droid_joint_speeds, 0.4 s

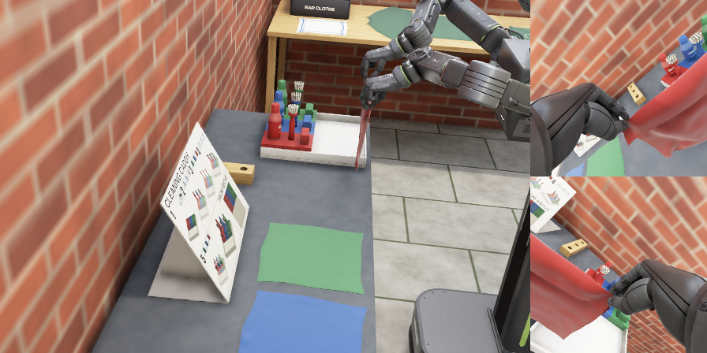R joints 123 41 -114 125 56 -71 93, 520 -109 287, 26 0 -97, 97 0 26, 0, tips 14 31 104, 20 43 106, 6 41 106, -8 36 47, -18 36 43. L joints 121 43 -112 125 55 -71 91, 522 113 287, 25 0 -97, -97 1 -25, 0, tips 13 -32 103, 20 -42 105, 4 -39 103, -8 -36 47, -18 -35 43. Torso joints 760. Base. Camera 642 1794 996, 8 -86 -50, -99 -12 4

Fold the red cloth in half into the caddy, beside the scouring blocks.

[0.00, 0.01, 0.00, 0.01, 0.00, 0.00, 0.00, 1.00, 0.000, 0.000, 0.000, 0.000, 0.000, 0.000, 0.000, 0.000, 0.000, 0.000, 0.000, 0.000, 0.000, 0.000, 0.000, 0.00, -0.01, 0.00, 0.00, 0.00, -0.01, 0.01, 1.00, 0.000, 0.000, 0.000, 0.000, 0.000, 0.000, 0.000, 0.000, 0.000, 0.000, 0.000, 0.000, 0.000, 0.000, 0.000, 0.000, 0.000, 0.257, -0.002]
